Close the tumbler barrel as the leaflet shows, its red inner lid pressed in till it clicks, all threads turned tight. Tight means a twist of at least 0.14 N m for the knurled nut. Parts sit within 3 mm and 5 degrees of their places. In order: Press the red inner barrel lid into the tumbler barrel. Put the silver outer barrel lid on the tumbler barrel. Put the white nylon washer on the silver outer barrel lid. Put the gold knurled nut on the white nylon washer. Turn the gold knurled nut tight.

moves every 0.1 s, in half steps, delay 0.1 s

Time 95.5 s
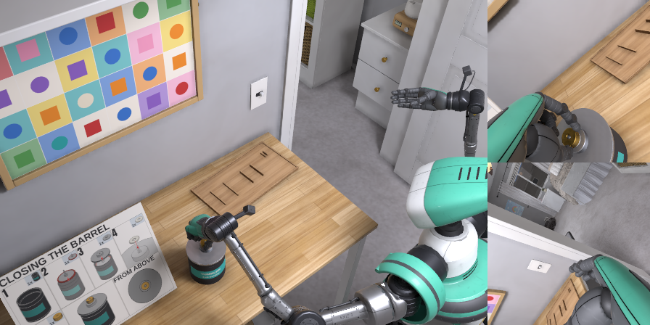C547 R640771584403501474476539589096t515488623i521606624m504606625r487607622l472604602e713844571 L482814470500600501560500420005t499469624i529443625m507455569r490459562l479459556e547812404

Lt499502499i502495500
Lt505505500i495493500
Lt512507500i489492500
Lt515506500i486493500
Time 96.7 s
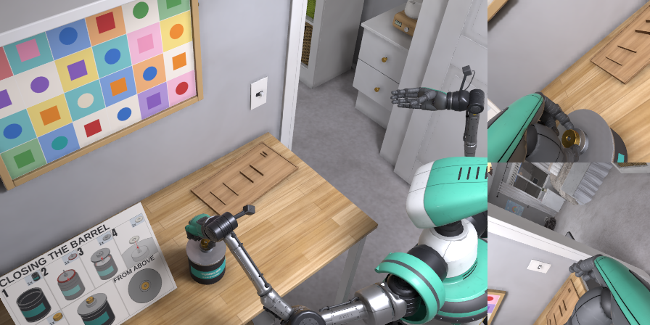C547 R640771584403501474477539589096t515488623i521606624m504606625r487607622l472604602e713844571 L482814471500600501560500420011t512472624i518437625m507455569r490459562l479459556e547812404

Lt497484497i503514496
Lt498483497i502514496
Lt499483497i502514496
Lt501482497
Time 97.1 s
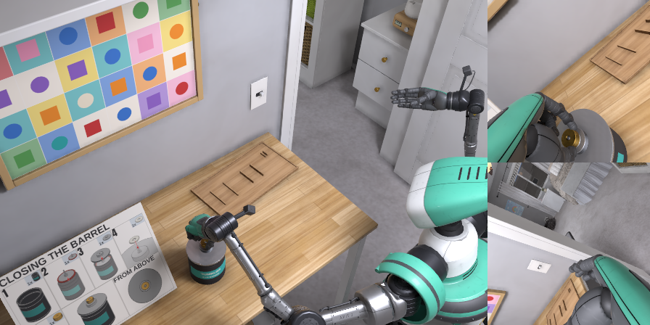C547 R640771584403501474476539589096t515488623i521606624m504606625r487607622l472604602e713844571 L482814470500600501560500420007t504470624i524441625m507455569r490459562l479459556e547812404

Li499513496
Lt497498500i504499501
Lt495501500i506496500
L499502503t496502500i504495500
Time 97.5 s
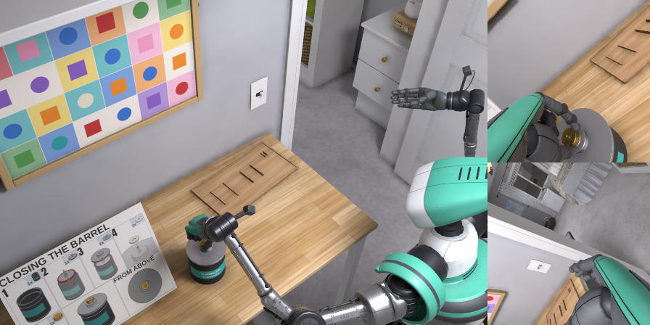C547 R640771584403501474476539589096t515488623i521606624m504606625r487607622l472604602e713844571 L482814470500600501560500420005t499469624i529442625m507455569r490459562l479459556e547812404

Lt502504500i499493500
Lt510507500i492492500
Lt515507500i486492500
Lt514504499i487496500
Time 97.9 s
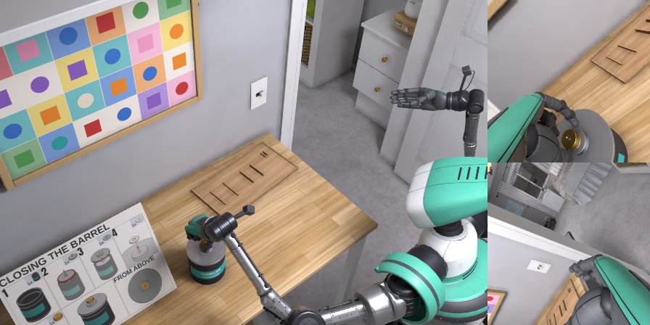C547 R640771584403501474477539589096t515488623i521606624m504606625r487607622l472604602e713844571 L482814471500600501560500420016t506475624i523432625m507455569r490459562l479459556e547812404

Lt508497499i492503500
Lt504490498i498511498
Lt502485497i501515497
Lt499486497i502514496
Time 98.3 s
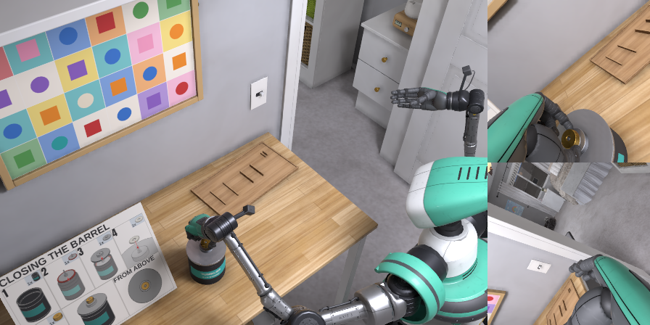C547 R640771584403501474477539589096t515488623i521606624m504606625r487607622l472604602e713844571 L482814471500600501560500420012t514472624i515436625m507455569r490459562l479459556e547812404

Lt498487497i503513496
Lt497486497
Lt497485497i504513496
Lt497484497i504513496
Lt497484497i504514496
